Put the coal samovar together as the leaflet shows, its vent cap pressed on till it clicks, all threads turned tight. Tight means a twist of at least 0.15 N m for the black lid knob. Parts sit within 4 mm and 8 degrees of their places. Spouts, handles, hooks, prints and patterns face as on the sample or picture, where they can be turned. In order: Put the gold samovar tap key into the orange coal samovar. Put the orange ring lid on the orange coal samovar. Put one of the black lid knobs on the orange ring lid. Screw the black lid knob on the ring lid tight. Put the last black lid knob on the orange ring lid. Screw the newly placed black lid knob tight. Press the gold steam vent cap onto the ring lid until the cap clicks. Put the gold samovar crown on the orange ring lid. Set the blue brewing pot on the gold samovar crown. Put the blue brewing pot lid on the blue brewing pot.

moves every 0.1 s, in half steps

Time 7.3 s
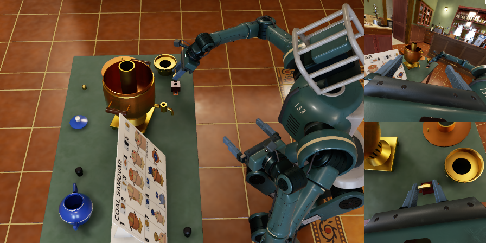C550 R491846609443582498497500600036e589811644 L541761463447507584584497554110e571832406

R506486473500502500500
R508472447500506500500e474494490
R509460429500510500500e458498480
R504450414500514500500
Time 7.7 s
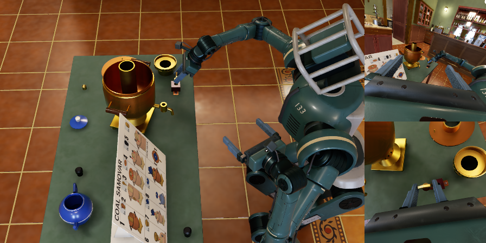C550 R493840597443582501502500600036e584810642 L541761463447507584584497554110e571832406

R497446410500516500500
R492444408501518501500
R492446405501518501500
R492448403500516500500
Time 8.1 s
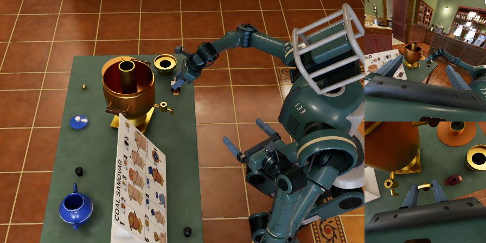C550 R491828577443582508514500599036e567811630 L541761463446507584584497554110e571832406

R491450404500516500500
R491454404500516500500e428464419
R490460411500514500500e439440427
R489472430500510500500e457440444
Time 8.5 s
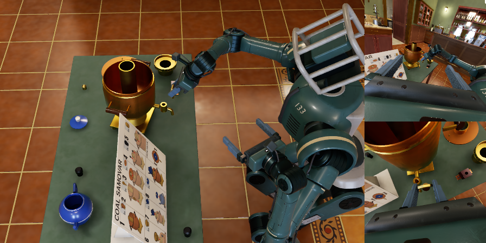C550 R489819558445582515525500597036e552804614 L541761463446507584584497554110e571832406

R488486448499506501500e473466459
R490498469
R491504486
R496504496
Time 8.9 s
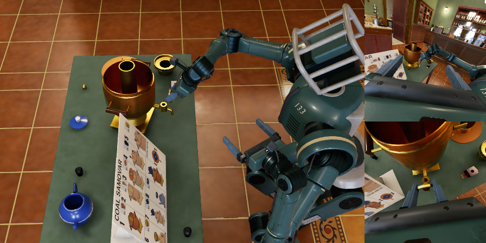C550 R487819553445582515527500596036e548799608 L541761463447507584584497554110e571832406

hold
hold
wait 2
R487500505
R473502508
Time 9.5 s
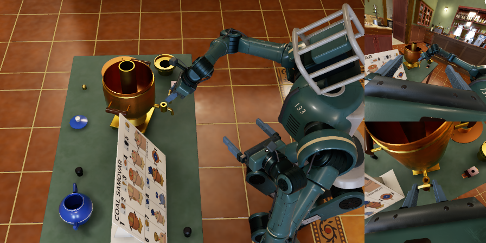C550 R486819553445582515527500596036e548800608 L541761463447507584584497554110e571832406

R466510510501502499500
R471518508
R482522505
R493522502
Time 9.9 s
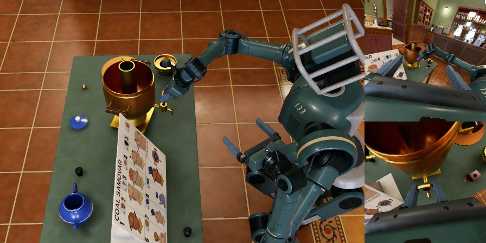C550 R480822555445582516528500596036e547800607 L541761463447507584584497554110e571832406

R500528500
R503534500
R501532501
R501522501
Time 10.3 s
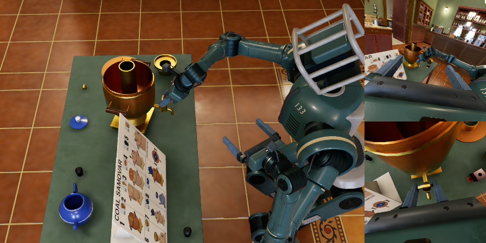C550 R480829555445582515527500596036e548804608 L541761463447507584584497554110e571832406

R501512501
hold
R501502501500500500500
hold
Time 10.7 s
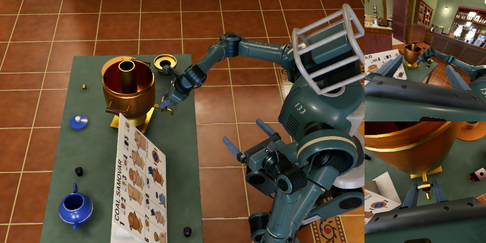C550 R480830555445582515527500596036e548804608 L541761463447507584584497554110e571832406

hold
R501502501501500499516
hold
hold
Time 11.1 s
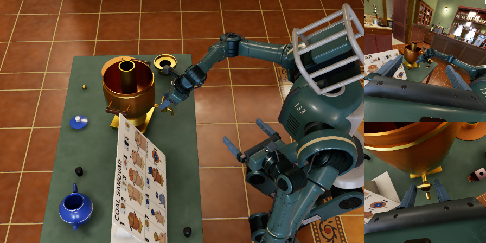C550 R480830555445582516527500596050e548804608 L541761463447507584584497554110e571832406

R499498499
hold
hold
R500500500
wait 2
R506486500
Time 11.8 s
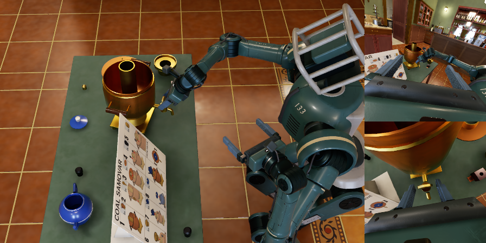C550 R480830555445582516527500596052e548804608 L541761463447507584584497554110e571832406

R511470497
R515452495
R517444494500500500538
R510444495
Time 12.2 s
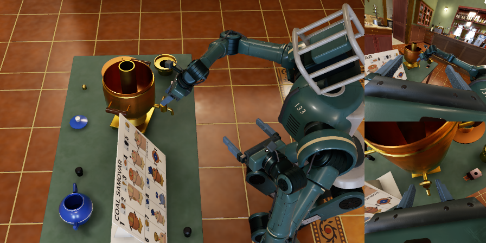C550 R483822554445582516527500596052e547800608 L541761463447507584584497554110e571832406

R501450499500498500500
R496464499
R494478500
R497490500
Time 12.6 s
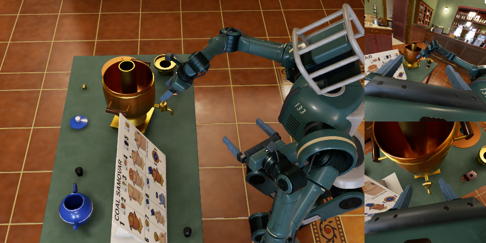C550 R483814553445582515526500596072e547796606 L541761463447507584584497554110e571832406

hold
hold
hold
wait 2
R500498500 L500496500
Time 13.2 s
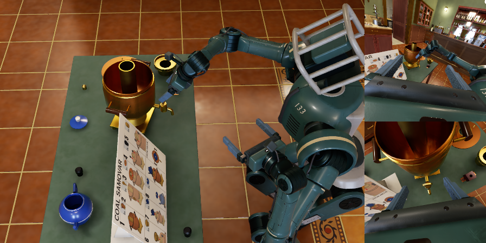C550 R483813554445582515526500596090e547796606 L541761463447507584584497554110e571832406

R500488500e500486500 L500488500e500488500
R500472500e500470500 L500474500e501474501
R500458500e500458500 L500460500e500460500
R500450500e499454499 L500448500e497448494
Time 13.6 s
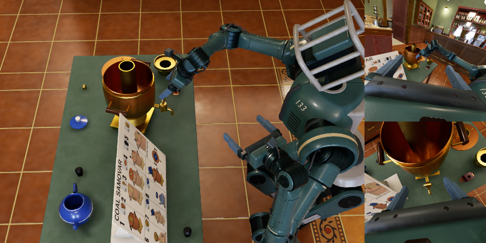C550 R483808554445582515526500596090e547791606 L541756463447507584584497554110e571826406

R500452500e499456499 L500450500e498450496
R500454500e499456499 L500454500e500454500
R500454500e500454500 L500456500e500456500
R500458500e500456500 L500458500e500458500
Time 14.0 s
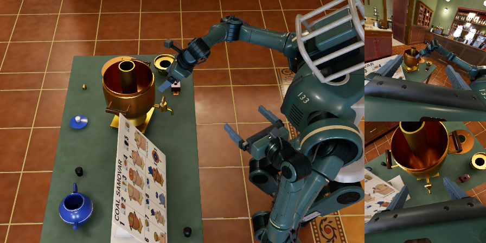C550 R483799554445582515527500596090e546781606 L541747463447507584584497554110e570816405

R500460500e500460500 L500460500e500460500
R500462500e500460500 L500460500e500460500
R500460500e499460499 L500460500e500460500
R500460500e499460499 L500458500e500460500
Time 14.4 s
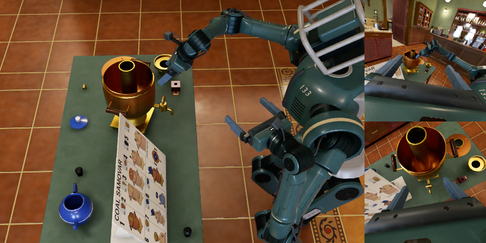C550 R483790554445582515527500596090e546773606 L541737463447507584584497554110e570808405

R500458500e499458499 L500458500e500458500
R500460500e500458500 L500460500e501460501
R500464500e500460500 L500466500e503466506
R500476500e501468501 L500476500e503478508
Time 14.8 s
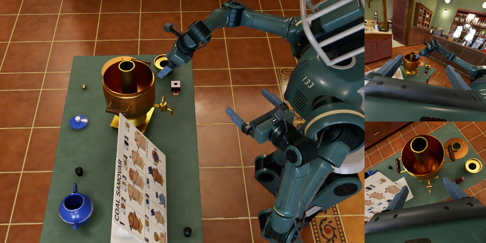C550 R483782554445582515526500596090e546764606 L541729463447507584584497554110e571799405

R500490500 L500488500
hold
hold
hold
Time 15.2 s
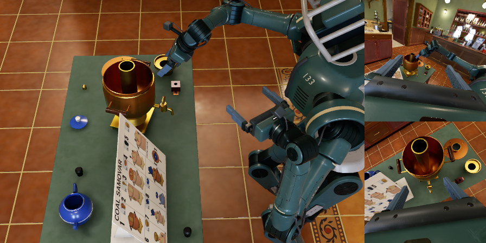C550 R483780554445582515526500596090e547762607 L541727463447507584584497554110e571798406

hold
L500500500 B500500501
B504498507
B510495520
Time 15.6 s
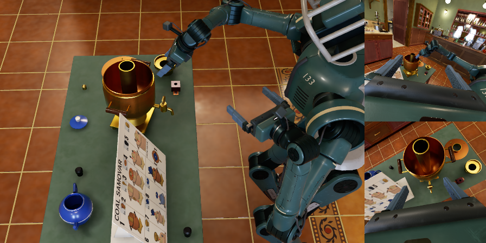C550 R482780552444582514525500597090e546762606 L541727462445507584584497555110e571798406

B517492535
B524489549
B530487560
B535485569
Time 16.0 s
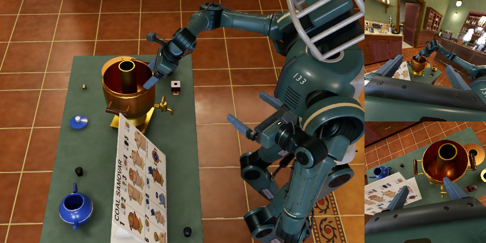C550 R468780535443582506511500599090e526762599 L540727455434507575575497567110e577798404

B538484574
B539483577
B539483577
B537484574
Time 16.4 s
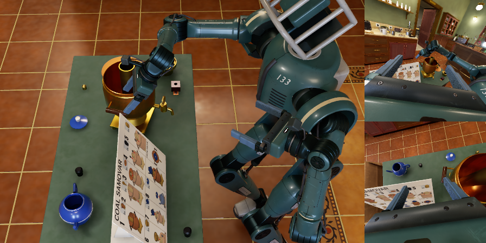C550 R451780507443582493489500599090e494762582 L539727444419507558558497581110e586798402

B533486567
B528488557
B523490546
B516493533
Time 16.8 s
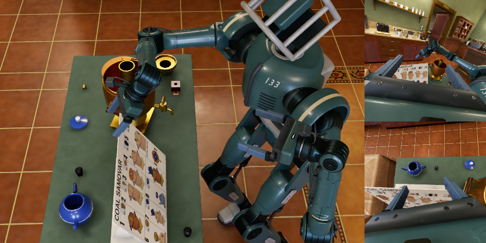C550 R443780484445582485473500596090e472762564 L540727436411507545545497589110e594798403

B509496518
hold
hold
hold
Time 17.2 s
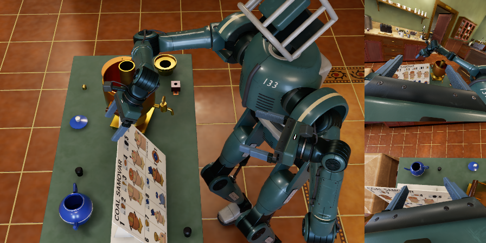C550 R443780481445582484471500596090e469762560 L540727435410507543543497590110e596798403

hold
hold
R495496514
R487492532500502500500
R475486559500506500500
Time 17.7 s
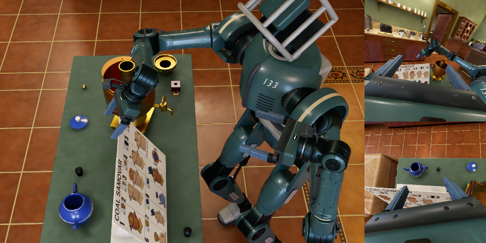C550 R442779484445582484472500596090e469762563 L540727435410507543543497590110e596798403

R468482582500512500500
R461478598501522499500e500474574 Le500500500
R459476606501532499500e504456575
R459476606500538497500e508454573
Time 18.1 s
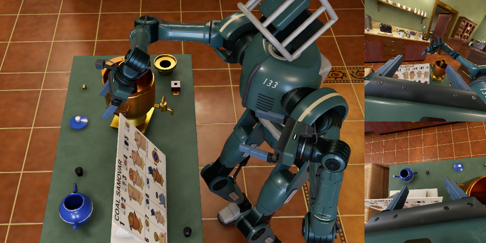C550 R434775503443582492486500599090e469758577 L540727435410507543543497590110e596798403

R460478608500540497500e512460566
R462482609501542499500e514466559
R465488609501542499500e516472559
R470496609500540500500e518484557
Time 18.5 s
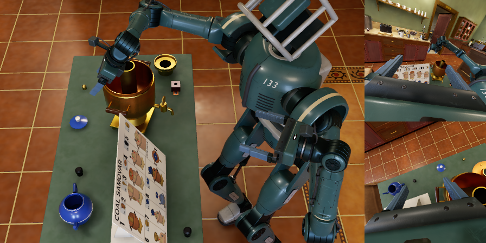C550 R427771526445583509515500599090e472750590 L540727435410507543543497590110e596798403

R473504611500540500500e518500555
R476510611500540497500e519506553
R477514610500540497500
R483522610501540499500
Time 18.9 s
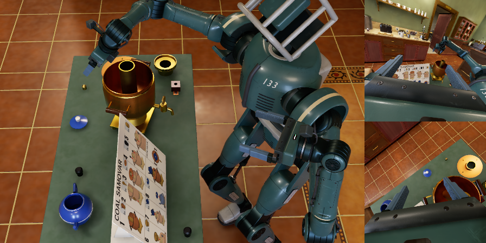C550 R422773549451584523543500590090e476751602 L540727435410507543543497590110e596798403

R487530608500540500500
R490534608499540499500
R491538606499540499500
R496542605500540497500
